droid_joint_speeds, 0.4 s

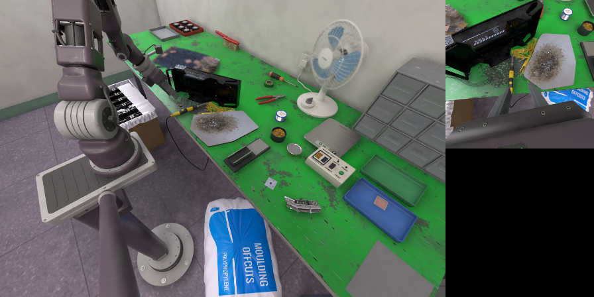R joints -53 41 8 130 -94 30 -38, 404 288 154, 45 -6 -89, 12 -99 13, 43. Camera 156 -400 631, 38 50 -78, 79 -61 0

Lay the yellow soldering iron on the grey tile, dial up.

[0.00, 0.48, 0.04, -0.29, -0.49, 0.38, 0.92, 0.63]
